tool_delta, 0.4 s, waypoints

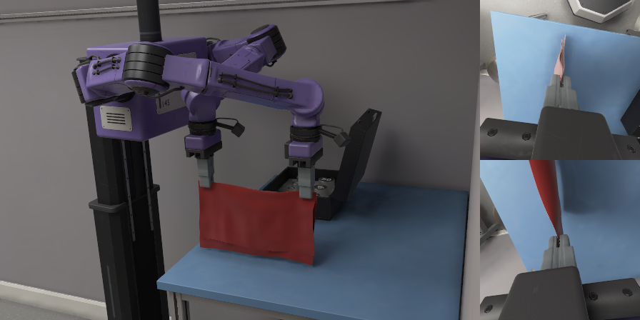R 130 418 1139, 0 100 0, 42 0 91, 2. L -102 418 1245, 0 100 0, 42 0 91, 3. Base. Camera 608, -1 28 96, 100 5 0

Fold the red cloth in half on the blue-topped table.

R501523508500500500498 L501523508500500500501 B500500500
